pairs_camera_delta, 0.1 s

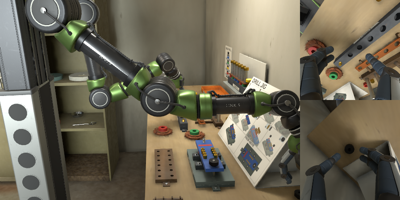R 439 231 802, 4 96 28, -86 -11 49, 46, tips 0 -32 145, 12 31 146, -12 31 147. L 136 22 1404, 5 96 29, 75 -22 63, 78, tips 0 48 146, 12 -47 147, -12 -47 147. Base. Camera 531, -4 -96 -29

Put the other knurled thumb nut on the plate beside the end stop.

R: position x=+2 y=+0 z=+0 rotation rx=+0.0 ry=+0.0 rz=-0.2 grip=+1 thumb thumb_x=+0 thumb_y=+0 thumb_z=+0 index index_x=+0 index_y=+0 index_z=+0 middle middle_x=+0 middle_y=+0 middle_z=+0 | L: position x=+0 y=+0 z=+0 rotation rx=+0.0 ry=+0.0 rz=+0.1 grip=+1 thumb thumb_x=+0 thumb_y=+0 thumb_z=+0 middle middle_x=+0 middle_y=+0 middle_z=+0 | base forward=+0 left=+0 turn_left=+0.0
